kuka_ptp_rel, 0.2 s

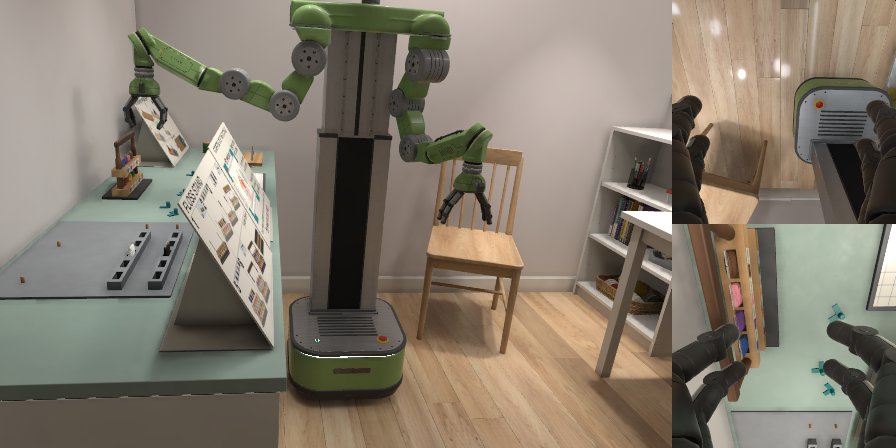R joints 93 26 72 19 113 156 -72, 52 -726 230, 0 -2 -100, -3 100 -2, 69, tips 18 -43 146, 18 42 146, -18 42 147, -18 -42 146. L joints 20 -36 56 93 61 -149 131, 351 294 23, 0 0 -100, 0 -100 0, 126, tips 18 74 147, 18 -74 147, -18 -74 147, -18 74 147. Torso joints 683. Base. Camera 1787 -309 502, -94 13 -33, 11 99 6

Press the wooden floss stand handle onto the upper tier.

R: PTP_REL {A1 0.03, A2 -7.93, A3 10.26, A4 -1.52, A5 -2.48, A6 2.74, A7 -2.51}
R: GRIP(69.7)
L: PTP_REL {A1 -0.10, A2 -0.05, A3 0.04, A4 0.02, A5 -0.02, A6 -0.01, A7 0.09}
